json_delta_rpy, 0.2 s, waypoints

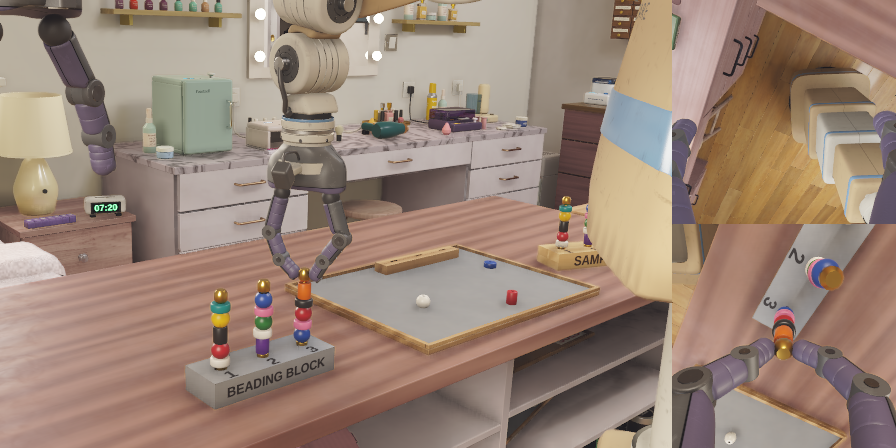R 440 -145 125, 0 0 -100, 100 1 0, 11, tips 0 -14 146, 0 13 146. L 454 282 307, 0 0 -100, 0 -100 0, 126, tips 0 75 146, 0 -74 147. Base. Camera 95 687 410, 34 -91 -25, -93 -36 4

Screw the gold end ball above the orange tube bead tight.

{"right": {"position": {"x": 0.8, "y": -0.7, "z": 0.8}, "rotation": {"roll": 0.0, "pitch": 0.1, "yaw": 0.1}, "grip": 0.16, "thumb": {"thumb_x": 0.0, "thumb_y": -4.5, "thumb_z": 0.1}, "index": {"index_x": 0.0, "index_y": 4.5, "index_z": 0.3}}, "left": {"position": {"x": 0.0, "y": -0.5, "z": 0.1}, "rotation": {"roll": 0.0, "pitch": -0.1, "yaw": 0.0}}, "base": {"forward": -0.4, "left": -0.8, "turn_left": 0.0}}
